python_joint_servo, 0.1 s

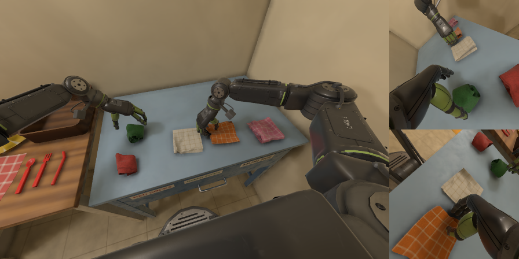R joints 81 46 -94 97 93 -69 -44, 452 -196 857, 1 -37 -93, -4 93 -37, 38, tips 15 21 124, 21 73 126, 4 73 126, -12 74 121, -28 76 109. L joints 88 39 -97 73 125 -63 -66, 537 153 911, -1 1 -100, 0 100 1, 96, tips 15 12 123, 21 -106 124, 4 -107 125, -12 -107 122, -28 -103 103. Torso joints 408. Base. Head -15 52. Camera 96 -20 1369, 59 -16 -79, -26 -97 0
right.servo_j([1.412, 0.806, -1.633, 1.686, 1.632, -1.210, -0.763])
right.gripper.move(0.038)
right.move_thumb(0.015, 0.021, 0.124)
right.move_index(0.021, 0.073, 0.126)
right.move_middle(0.004, 0.073, 0.126)
right.move_ring(-0.012, 0.074, 0.121)
right.move_little(-0.028, 0.076, 0.109)
left.servo_j([1.529, 0.674, -1.694, 1.265, 2.175, -1.108, -1.159])
left.gripper.move(0.096)
left.move_thumb(0.015, 0.012, 0.123)
left.move_index(0.021, -0.106, 0.124)
left.move_middle(0.004, -0.107, 0.125)
left.move_ring(-0.012, -0.107, 0.122)
left.move_little(-0.028, -0.103, 0.103)
torso.move(0.408)
base.move(0.000, 0.000, 0.000)
head.move(-0.263, 0.909)

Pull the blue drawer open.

right.servo_j([1.423, 0.820, -1.617, 1.711, 1.642, -1.212, -0.733])
right.move_index(0.021, 0.074, 0.125)
right.move_middle(0.004, 0.074, 0.125)
left.move_ring(-0.012, -0.106, 0.121)
left.move_little(-0.029, -0.104, 0.102)
head.move(-0.265, 0.909)
